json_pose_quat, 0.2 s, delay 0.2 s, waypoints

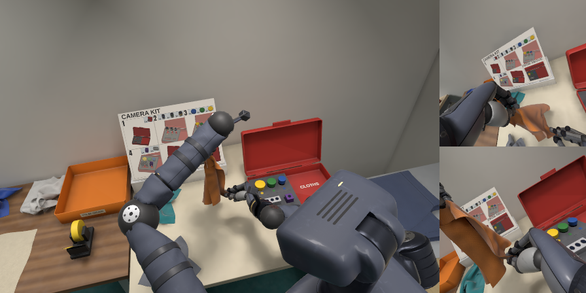R 561 4 174, 62 66 -42, 73 -68 0, 0, tips 13 41 124, 21 48 125, 2 47 126, -13 47 122, -27 49 110. L 604 44 342, 1 0 -100, -97 -23 -1, 0, tips 12 -51 120, 23 -54 125, 3 -58 126, -12 -50 122, -27 -52 109. Base. Camera -77 249 977, 72 -26 -64, -39 -92 -7
{"right": {"position": [0.561, 0.004, 0.174], "rotation": [0.213, -0.774, -0.335, -0.493], "gripper": 0.000, "thumb": [0.013, 0.041, 0.124], "index": [0.021, 0.048, 0.125], "middle": [0.002, 0.047, 0.126], "ring": [-0.013, 0.047, 0.122], "little": [-0.027, 0.049, 0.110]}, "left": {"position": [0.604, 0.044, 0.342], "rotation": [0.002, -0.786, 0.619, -0.003], "gripper": 0.000, "thumb": [0.012, -0.051, 0.120], "index": [0.023, -0.054, 0.125], "middle": [0.003, -0.058, 0.126], "ring": [-0.012, -0.050, 0.122], "little": [-0.027, -0.052, 0.109]}, "base": [0.000, 0.000, 0.000]}

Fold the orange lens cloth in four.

{"right": {"position": [0.556, 0.002, 0.176], "rotation": [0.207, -0.776, -0.348, -0.483], "thumb": [0.020, 0.077, 0.105], "index": [0.018, 0.028, 0.115], "middle": [0.005, 0.037, 0.120], "ring": [-0.012, 0.048, 0.122], "little": [-0.028, 0.050, 0.110]}, "left": {"position": [0.599, 0.049, 0.342], "thumb": [0.019, -0.072, 0.108], "index": [0.020, -0.038, 0.117], "middle": [0.005, -0.046, 0.120], "ring": [-0.012, -0.051, 0.122]}}
